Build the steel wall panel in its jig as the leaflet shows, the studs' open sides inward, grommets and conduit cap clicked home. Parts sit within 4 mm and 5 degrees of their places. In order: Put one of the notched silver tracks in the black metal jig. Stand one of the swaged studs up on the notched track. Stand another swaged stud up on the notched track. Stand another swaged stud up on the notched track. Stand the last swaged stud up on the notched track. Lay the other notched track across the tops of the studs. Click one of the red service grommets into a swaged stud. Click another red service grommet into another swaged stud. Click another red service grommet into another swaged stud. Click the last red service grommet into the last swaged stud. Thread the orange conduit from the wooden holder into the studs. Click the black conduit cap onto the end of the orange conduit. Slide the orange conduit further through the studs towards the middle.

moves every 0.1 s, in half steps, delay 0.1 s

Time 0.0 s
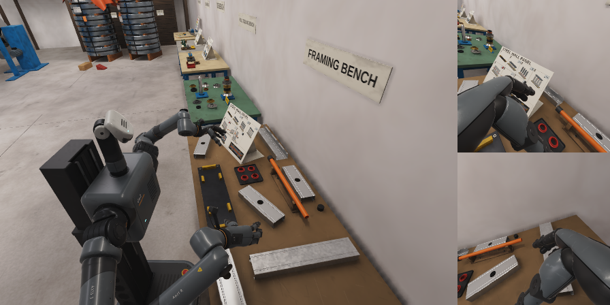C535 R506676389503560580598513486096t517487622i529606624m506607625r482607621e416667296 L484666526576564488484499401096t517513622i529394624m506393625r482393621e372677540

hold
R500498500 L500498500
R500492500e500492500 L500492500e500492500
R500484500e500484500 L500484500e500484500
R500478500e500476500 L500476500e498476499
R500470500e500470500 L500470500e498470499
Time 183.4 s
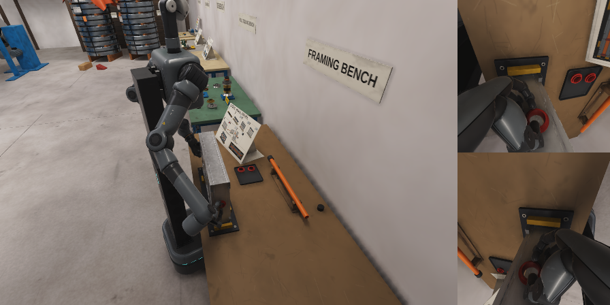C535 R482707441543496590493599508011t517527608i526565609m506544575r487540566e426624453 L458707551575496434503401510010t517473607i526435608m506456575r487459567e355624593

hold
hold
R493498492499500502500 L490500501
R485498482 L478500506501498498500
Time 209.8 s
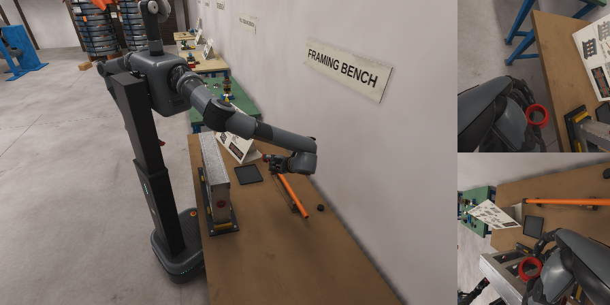C535 R530652452416511553539579547023t516519608i526572609m506544568r487541560e484584424 L379706574578533447489423437023t517481608i526427609m506455567r487458559e316590604

R498498499 B435502468
B436502468
B441502470
B447501474
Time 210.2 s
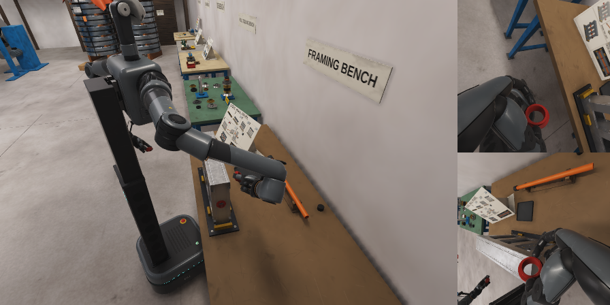C535 R499652423421511561544579543023t517519608i526573609m506544568r487541560e451584399 L362706559572533439483423438023t517481608i526427609m506455567r487458559e302590596

B456501479
B466501484
R508500507 B477501488
B488500495
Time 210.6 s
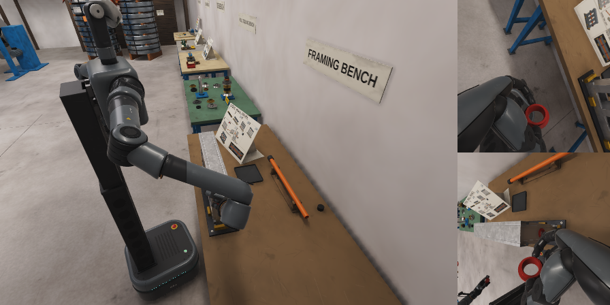C535 R476652404426511566547579539023t517519608i526573609m506544568r487541560e427584384 L348706550568533434478423439023t517481608i526427609m506455567r487458559e292590591

hold
hold
hold
hold
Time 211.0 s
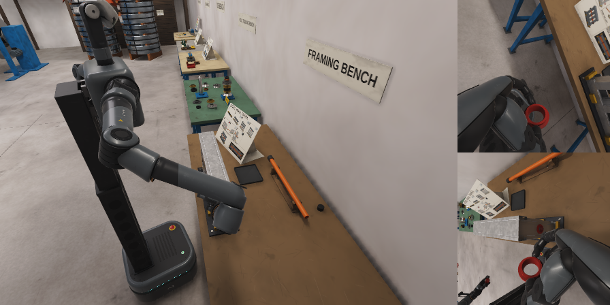C535 R473652403426511567547579539023t517519608i526573609m506544568r487541560e424584382 L347706549567533433478423440023t517481608i526427609m506455567r487458559e290590590

hold
L497500498
hold
hold
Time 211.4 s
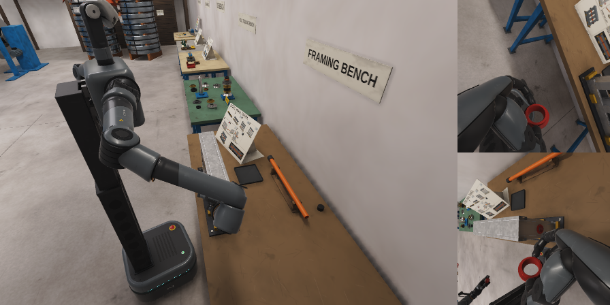C535 R473652403426511567547579539023t517519608i526573609m506544568r487541560e424584382 L346706549567533433478423440023t517481608i526427609m506455567r487458559e290590590

R494526506494504503500 L524508497490498501500
R485552510488510505500 L550516493482496504500
R478574511482510504500 L571518487474498506500t502497499r500500501
R475586511477508501500t500504499i500496499 L584512480469504506500
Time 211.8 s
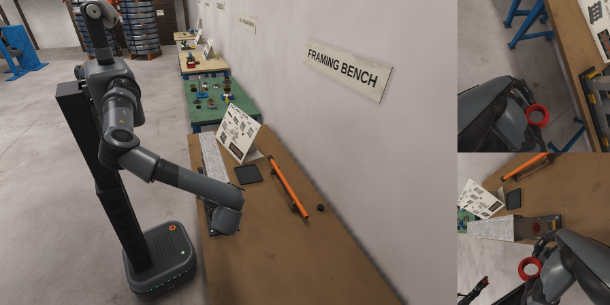C535 R472658404429512569547582534023t517519608i526573609m506544568r487541560e422585382 L352708548568529432480419445023t517481608i526427609m506455567r487458559e291593590

R474594511474506497500m500501499r500500499 L593504476470510504500t502496499i500505499
R472594510473504494500t500505498i499495498m500501498r500501498e489506499 L595496473473514503500t501495499i499506499m500500499r500500499
R468592508472502493500t501506499i500494498m500500497 L594490470478514502500i499507498m500500498r500499498
R466590508472500489500m500500497r500501498 L594486467483514502500t501494499m500500497
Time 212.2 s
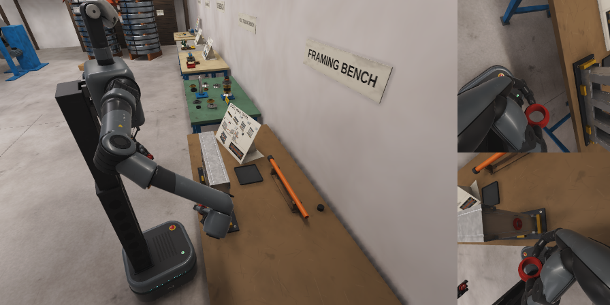C535 R466678406432525569548586517023t517519608i526573609m506544567r487542559e420588382 L371709543563516424480408465023t518481608i526427610m506455567r487458560e299602595

R463592509473500487500t501507499i500493498 L592484466484512500500t501493498i499508497r500499498
R463590514475500484500t501507498m500501499 L589484467486508501500
R462586523476500482500r500500499 L593486469486504504500
R461582533479502479500e488506498 L593490469486498504500r500500499
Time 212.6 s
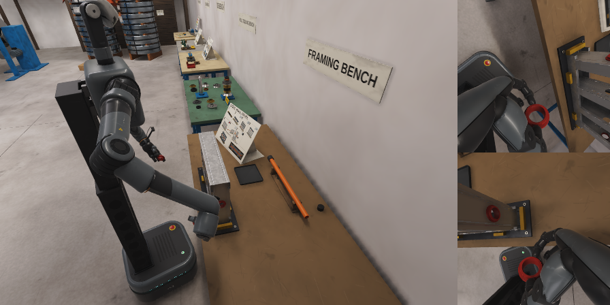C535 R458699408434543562555583500023t517519608i526573609m506545564r486543557e416591382 L391705535556506417478405479023t517481608i526427610m506455564r486457557e304612593

R462576548485506478500e487510499 L594492470485494506500
R465566563490510476500 L593496472484490507500
R469548577497514476500 L593498472484486507500
R473532586505520478500 L592502471485484510500
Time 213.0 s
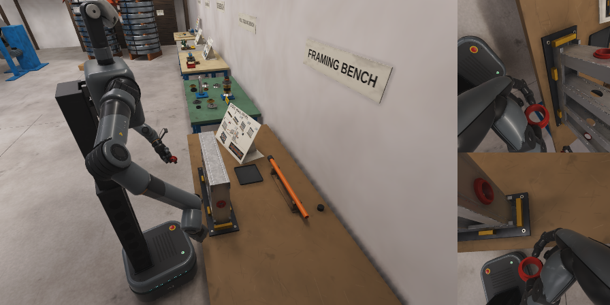C535 R451716418444560558567573489023t517519608i526573609m506545564r486543556e413594382 L412703528559499419483402489023t517481608i526427610m506455564r486457556e308627582

R476518589513526484500 L593504472483480514500
R482506586516528491500 L591508475482476515500
R488498580517530494500 L589512476483474514500
R492492573520530497500 L583512478485474515500
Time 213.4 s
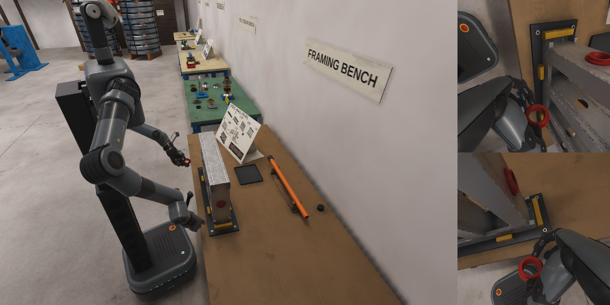C535 R447720437462560570573566482023t517519608i526573609m506545564r486543556e406599382 L433704522570495429493400500023t517481608i526427610m506455564r486457556e317640566

R494490561520530502500 L570510481488478514500
R499488552518530505500t501506499i500494498 L553508486490484510500e539518455
R502488547517530507500t501503499i500496498 L530504491494490506500
R502488542518530508500m500499502r500500502 Lt501494499i499507498m500500499
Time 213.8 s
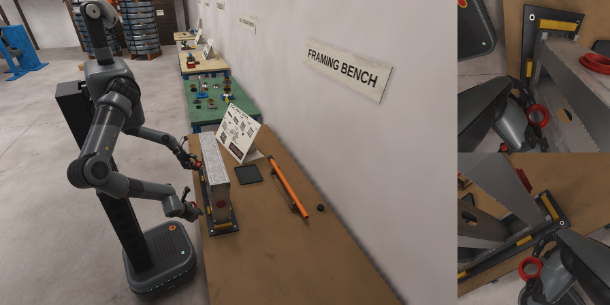C535 R446718452480549585568569476023t517519608i526573609m506545564r486543556e392607386 L449706518581495442501400510023t517481608i526427610m506455564r486457556e328646553

R502488533517530510500r500499502 Lt501496499i499505498
R503490527516530513500m500499503r500499503 L499500502t501497499i499504498m500500501r500501502
R504494523515528515500i500496499 Lm500500503
R506496517515528515500 Lr500501503
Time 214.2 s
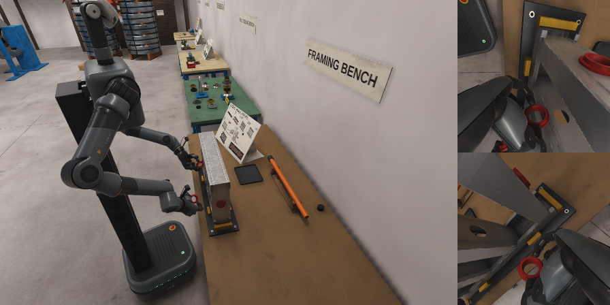C535 R447715460497537593556578471023t517519608i526573609m506544566r487542558e382613391 L450706518582496443502401511023t517481608i526427610m506455563r486457557e328646551

R507498513515528515500 Lm500500502
R507498508514528517500
R504500505513528518500
R503502502513526518500
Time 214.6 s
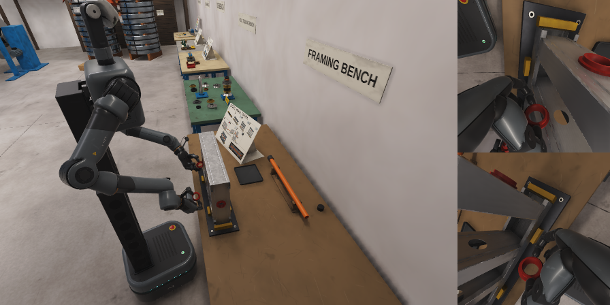C535 R449714463513528595540587469023t517519608i526573609m506544567r487542560e375616396 L450707518582496443502401510023t517481608i526427609m506455566r487458560e328646551

R503504499512526520500
R504506497513526521500
R503506495513524521500
R504506493513524521500
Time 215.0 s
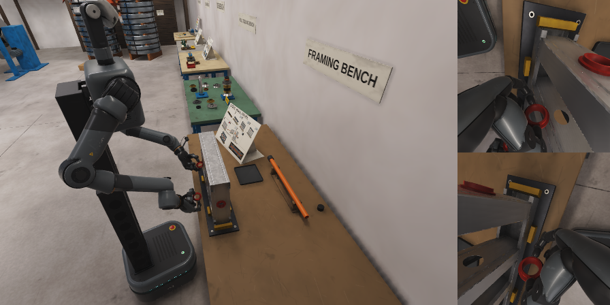C535 R451715463529521593520594472023t517519608i526573609m506544567r487542560e371619401 L450706518582496443502401510023t517481608i526427609m506455566r487458560e328646551

R503504495516524520500
R503502495516522520500
R505498496519520520500
R507492499524518518500
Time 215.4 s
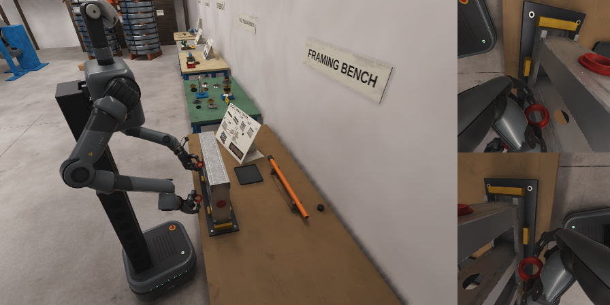C535 R452716461542516589501598482023t517519608i526573609m506544567r487542560e370620402 L450706518582496443502401510023t517481608i526427609m506455566r487458560e328646551

R518480505527516513500
R529468514529510505500
R538464523524504497500
R538470526515502494500
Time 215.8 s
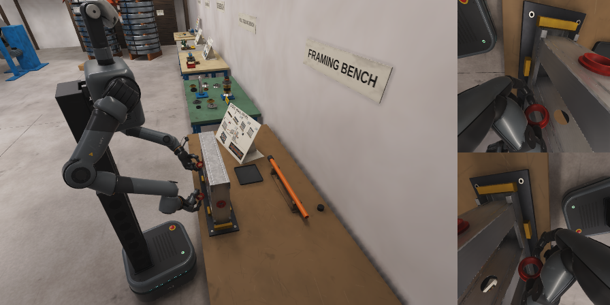C535 R456711462552503586490599502023t517519608i526573609m506544567r487542560e371621402 L450706518582496443502401510023t517481608i526427609m506455566r487458560e328646551

R525484516507500495500
R509494505
hold
hold
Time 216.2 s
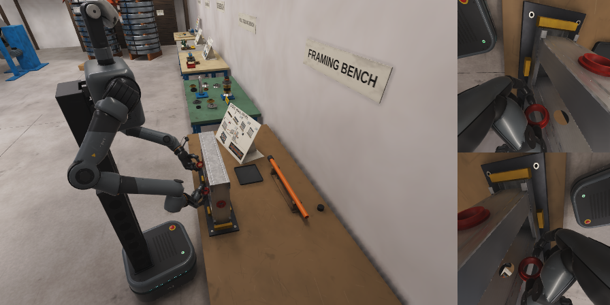C535 R461707466552495585493599510023t517519608i526573609m506544567r487542560e373623403 L450707518582496443502401510023t517481608i526427609m506455566r487458560e328646551

R518500508 L521500500
R539502517 L542500503
R548502520 L554500502e549512518
R547502519 L552502501e550510530
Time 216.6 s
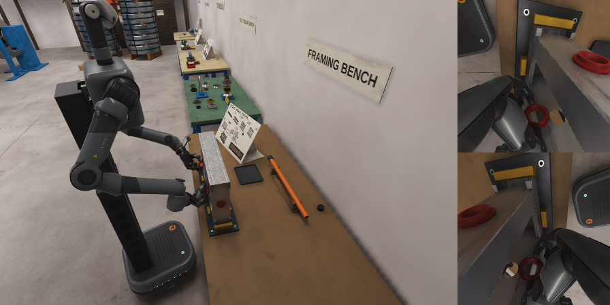C535 R465707467552495585494599510023t517519608i526573609m506544567r487542560e376625403 L454706518582496443502401510023t517481608i526427609m506455566r487458560e332647551

R539502517 L541502504500502500500e541506521
R527500513 L529500502e530504508
R517500507 L520500502
R510500506500502500500 L512500500
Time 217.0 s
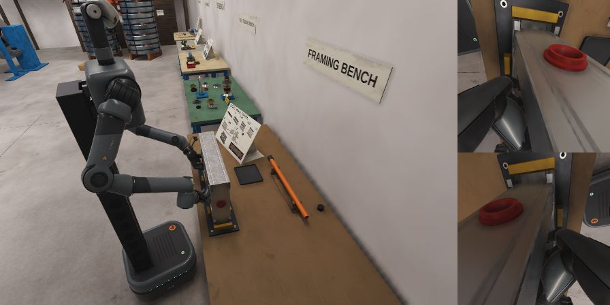C535 R474707471552495585493599510023t517519608i526573609m506544567r487542560e383628404 L464707519582496442502401510023t517481608i526427609m506455566r487458560e341649555

R507500504 L509498500
R503500502 L504500500
hold
hold
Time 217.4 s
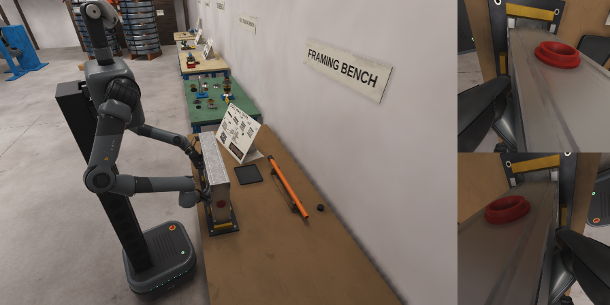C535 R475707472553495585493599510023t517519608i526573609m506544567r487542560e384629404 L466707519582496443502401510023t517481608i526427609m506455566r487458560e343649555

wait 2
R502500501
hold
R501498503 L500500500
R500498504500498500500 L501500498
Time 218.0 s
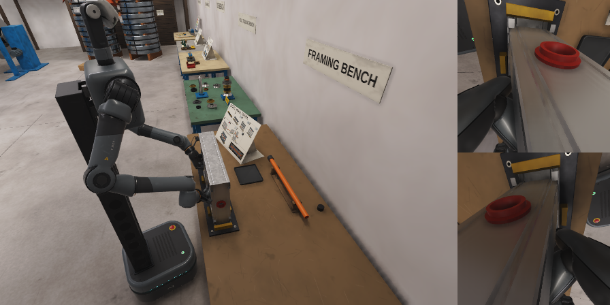C535 R476707472553495585493599510023t517519608i526573609m506544567r487542560e384629404 L466707519582496443502401510023t517481608i526427609m506455566r487458560e343649555

R500500504498496499500 L502500497500502500500
R501500503498494499500 L502500497500504500500
R499500502 L501500498500504500500
L499500497m500500501
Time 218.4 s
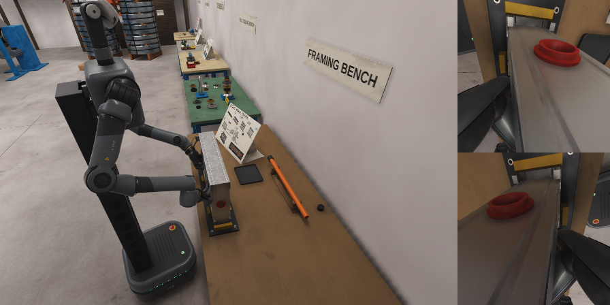C535 R476707473551496586494599509023t517519608i526573609m506544567r487542560e385629404 L466707518581496442502401510023t517481608i526427609m506455566r487458560e344649556

R496500503 Li500504499
R495500502500498500500 L497498498500502500500
R497500501500494500500 L498498499500508500500
R499500502499488502500 L501500498500512500500
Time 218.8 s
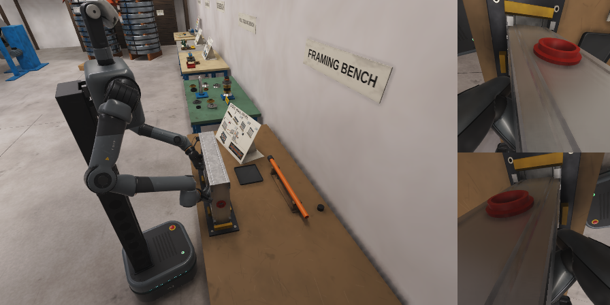C535 R475707473550496587494599509023t517519608i526573609m506544567r487542560e385629404 L465707518580496440502401510023t517481608i526427609m506455567r487458560e344649556

R501500503
R500500504500496500500 L502500497500504500500
R499500506500494500500 L501500494502506501500
R501500507498490499500 L501500494502510501500
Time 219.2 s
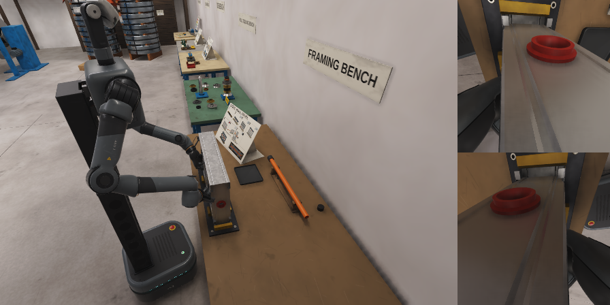C535 R475707473545496589493599508023t517519608i526573609m506544567r487542560e387629403 L466707517577496436503401510023t517481608i526427610m506455567r487458560e346649559

R501500507498490499500 L503500495500510500500
R499500506500492500500 L503500495500508500500t500496499i500505499m500500499
Rt500504499i500495498m500500499 Li500504499r500500499
Rt499505499m500501498r500501499
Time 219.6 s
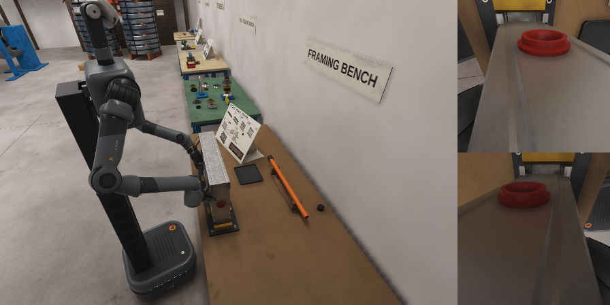C535 R475707475539497592492599507023t518519608i526573609m506544567r487542560e389629403 L466707516573497431504400509023t518481608i526427609m506455567r487458560e349649562

Rt499506499i499494498r500501498 Lt500495499i499505499m500500499
Ri499493498m500501498 Lm500500498r500499499
Rr500500498 Lt500494498i499506498r500499498
Lt500493498i499507498m500500498
Rt500505499i500495498 Lt500495499i499505499
Rt500502500i500498500r500500501 Lt500498500i500502500m500500501r500500501
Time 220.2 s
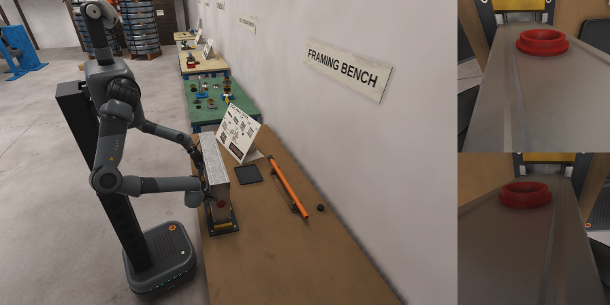C535 R475707475538497592492599507023t517519608i526573609m506545564r486542557e390629403 L466707516572497431504400509023t517481608i526427609m506455564r486457557e349649562

Rt500499500i500501500 Lt500501500i500499500m500500501
Rt500498500i500502500 Lt500502500
Rt500497500i500503500 Lt500503500i500497500
Ri500503500 Lt500503500i500497500
Rt499497500i500504500 Lt500504501i500496501
Rt499497500 Li500496501
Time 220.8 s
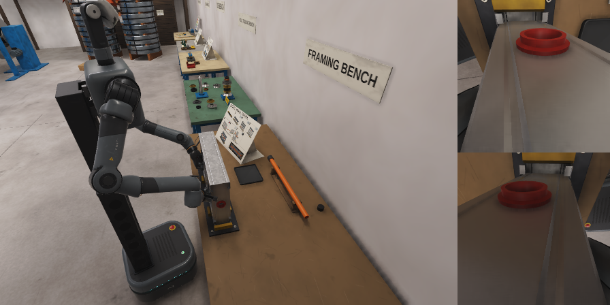C535 R475707475538497592492599507027t518516608i527575609m506545564r487542558e390629403 L466707516572497431504400509026t517483607i526426609m506455565r487457558e349649562

R502498501500502500500t499497501i500503501 L501500498500498500500t500503501i501496501
R503498495500514500500 L500500504498486499500
R502498488503526499500 L498498512498476499500i500497500
R502498485503524499500t500501500 L496498516498476499500t500499500i500500499
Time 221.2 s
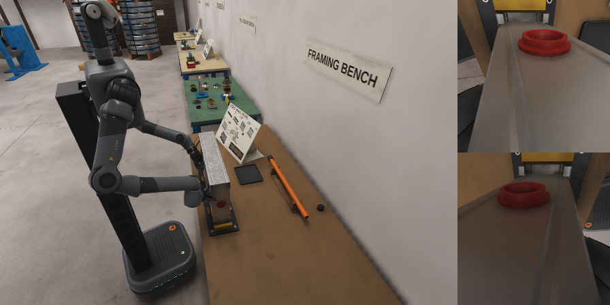C535 R475707474542497591492599507031t517513608i527578609m506545564r487543558e388629403 L466707516575496434504401509032t518487608i527422610m506455565r487457558e347649561

R503500486502518501500m500500501 L497498514498482499500i500501500
R505500491i500499499m500499505r500499503 L499500511498488499500t500498499
R504500497500504500500 Li500501500
R503500499r500499503
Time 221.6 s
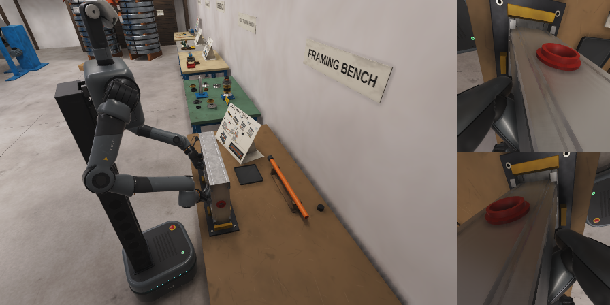C535 R476707471554496584493599510030t517514608i527578609m506545566r487542559e384629404 L465707519583495445502401511030t518486608i527422609m506455565r487457558e343649554

Rt500503499i500497500m500500507r500499507 L502500501t500497500i500502500m500501510r500502509
Rt500508499i499492500r500499506 Lt500492500i499508500
Rt500511499i499488500 Lt500488500i499512500
Rt500503499i500498499m500500501r500500501 Lt500494499i499506498m500499501r500500501
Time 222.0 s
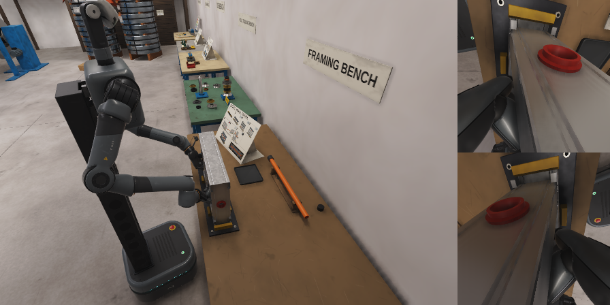C535 R476707471555495584494599510025t517517608i526574609m506544574r487540566e383629404 L465707520584495445501401511025t517482608i527425609m506457573r487459565e342649553

Rt501509498i499492497m500500498r500500498 Lt501487496i499512494m500500497r500500497
Rt502517494i499485492m500500497r500500497 Lt503480492i499518490
Rt503523491i499479489m500500497r500500497 Lt503479491i499519490m500500497r500500497
Rt503520492i499484492m500500497r500500497 Lt502484494i499513495m500500497r500500497
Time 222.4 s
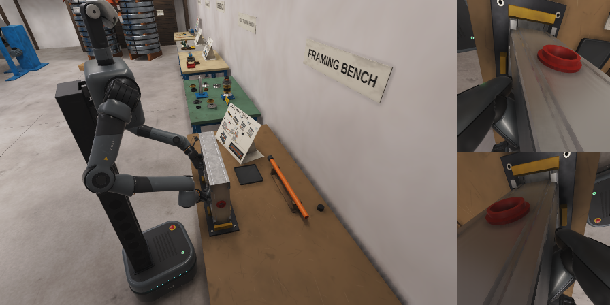C535 R476707471555495584494599509007t518529606i525562605m506544573r487541565e383629404 L466707520584495445501401511001t518466604i525441604m506456572r487459564e342649553

Rt501511497i499492499m500500497r500500497 L500500500500502500500t498514506i501489508m500500504r500500503
R500500504500496500500t498485506i501511507m500500504r500500504 L502500497500506500500t498518507i501489507
R500500509500492500500t498481506i501511506 L504500493500508500500t498520506m500500504
R501500510500490500500t498479506r500500504 L504500493502510501500t498513503
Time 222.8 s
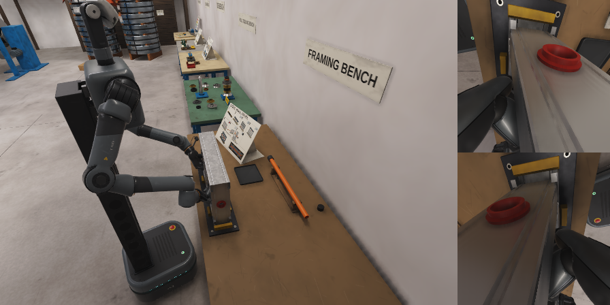C535 R476707471554496584494599509000t519540603i525554604m506544571r487540563e384629404 L466707519583495444501401511004t518468606i525439608m506457574r487460565e343649554

R500500509500492500500t499494502m500500501 L502502492502510501500t499507501e512498523
R499500506500494500500 Lt499504500i500501500
Rt499500500i500499500 Lt500493498i500506497m500500498r500500499
R499500506t499506498i499494497m500500497r500500498 Lt500485495i499512494m500500497r500500497
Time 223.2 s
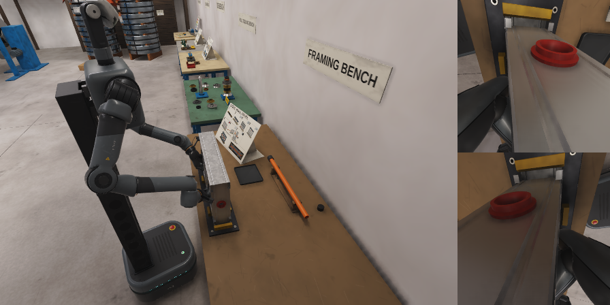C535 R476707472549496587493599509013t519525608i526565609m506544575r487540567e386629404 L466707518580496440502401510016t518478608i526436609m506456575r487459566e345649558

Rt500510497i499490496r500500497 Lt501479493i499516491m500500497
Rt499509498i499493497m500500497 L502500497t500485496i499508496m500500497r500500497
R498500508t498499502i500506503m500500502r500500502 L503500495t498507503i501488506m500500503r500500502
R499500511t498495503 L503498495
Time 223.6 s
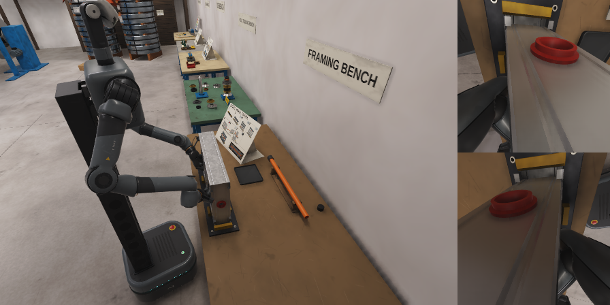C535 R476707473549496587493599509001t519532605i525556605m506544572r487540564e386629404 L466707518579496439502401510000t519462603i525449602m506456571r487459563e345649558

Rt497493503 Lt499511504r500501504
R500500500t497492503i501506502 L500502500t498510504i501493503r500500504
Rt496492504i500507503r500500501 Lt498511504i501491503
Rt497493503i501506502 Lt497511504i501492503
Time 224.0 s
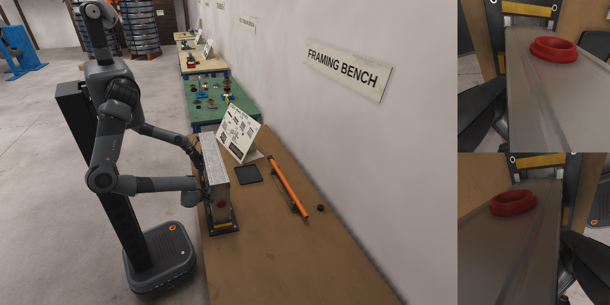C535 R476707472548496587493599509007t518530606i525562608m506544575r487540567e386629404 L466707518579496439503401510003t519467605i525439607m506456575r487460567e345649558

Rt497495503i500502501 Lr500500499
Ri500500499r500500499 Lt497508502i500499500
R499498506 Lt497508502i500503499
R498498512 L502492492r500500499
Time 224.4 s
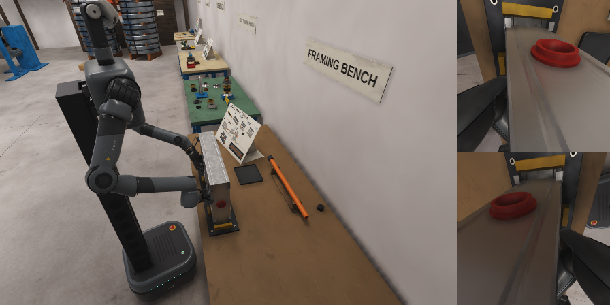C535 R476707472549496587493599509012t517527608i526567610m506544575r487540567e386629404 L466708518579496439503401510011t519471607i526431610m506456575r487460568e345649558

R494496519i500499500 L502488488t496508502
R494496524 L503488483
R493496528 L503488479t495508502i500502500
R492496532t496497502 L506488473i500503499
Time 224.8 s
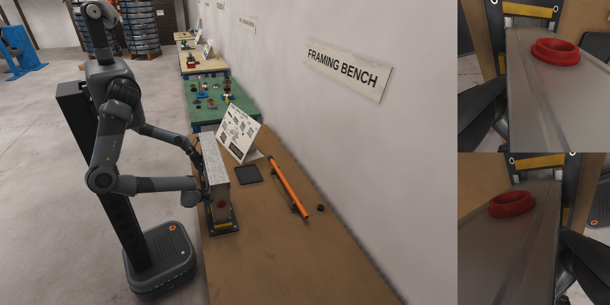C535 R476708473549496587493599508012t518526607i526566608m506544575r487540566e385629404 L466708518580497440503400509011t519472606i526433609m506456575r487460567e345649558

R491496536 L507488467t494508501
R490496538t495498502i500499501 L508488465t493507501
Rt494499501r500500501 Lt492507500
Lt491506500r500499501
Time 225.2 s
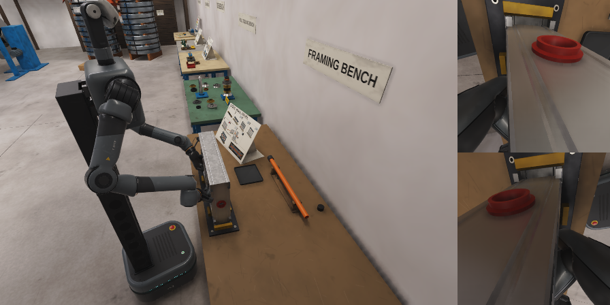C535 R475708473549496587494600508012t520526607i526565608m506544575r487540566e385629404 L466708517579498439504400509011t522473605i526434609m506456575r487460566e345649557

Rt493500501 Lt489506500i500503499
Rt493501501i500500502 Lt488507500
Rt493501500 Li500503500
Rt492502500 Lt487506500
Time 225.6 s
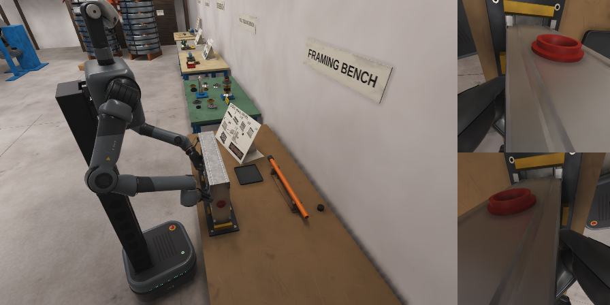C535 R475708473549497587493600507012t520526606i526565608m506544575r487540567e386629404 L465708517579498439505401509012t521474605i526434609m506456575r487460566e345649557

R494496527i500500503 L509484480t486506500r500499502
R496496516 L506484490
R499498511503502499500t492502500 L505486498499494493500t486506499
R500498504502506501500t493502499 L503488502501492494500i500503499
R499500502502508501500 L502488501500492496500
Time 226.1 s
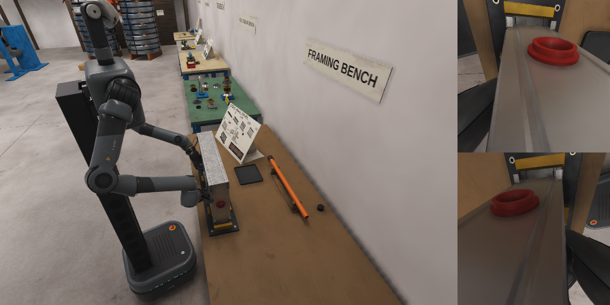C535 R476707473549496587493599508010t516527606i525564610m506544575r487540567e386629404 L466708518579497439504401510010t516473604i526436609m506456575r487459568e345649558

R497500501501508498500t497501500i500501499 L499490502497490496500t493507500i500500499
Rt499501500 L497490501t495508500i500498500
Rt501501500 L497492501t496508501
Rt502500501i500500499 Lt497508501i500498501r500501499
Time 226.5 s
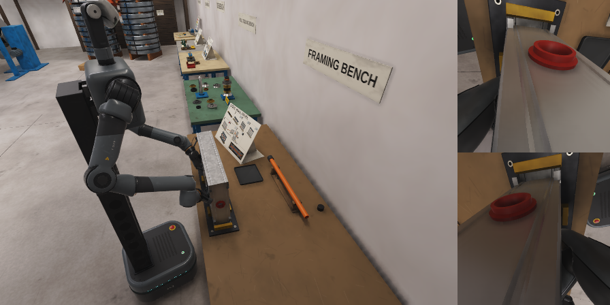C535 R476707472553496585493599509009t512529605i526565610m506544575r487540567e384629404 L466707519582496443503401510008t511472604i525437608m506456575r487459568e344649555

Rt502500501 Lt498509501
Rt503499501 Lt499509501
R491498500502502501500t503499501r500501500 L491490500t501509502
R481500497 L482490499499498497500t502509502
R472500493t502499501 L472490496t503509502
